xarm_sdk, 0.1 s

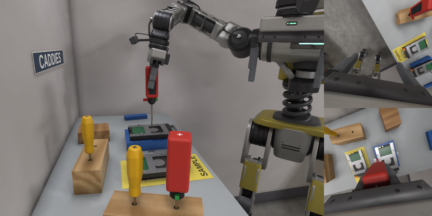R 312 -456 249, 13 -15 -98, -76 -65 0, 42. L 400 -52 316, 0 0 -100, 0 -100 0, 110. Base. Camera 914 -29 376, -81 -51 -28, -54 84 2
right.set_servo_cartesian([312.3, -456.3, 248.9, 179.9, -11.3, -49.1])
right.set_gripper_position(324)
left.set_servo_cartesian([400.1, -51.9, 316.2, 180.0, -0.1, 0.1])
left.set_gripper_position(850)
base.move(0.0, 0.0, 0.0)

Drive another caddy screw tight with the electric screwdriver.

right.set_servo_cartesian([334.4, -478.1, 246.9, 179.9, -11.5, -50.1])
right.set_gripper_position(10)
left.set_servo_cartesian([400.3, -51.9, 316.1, 180.0, -0.1, 0.1])
base.move(0.0, 0.1, 0.0)
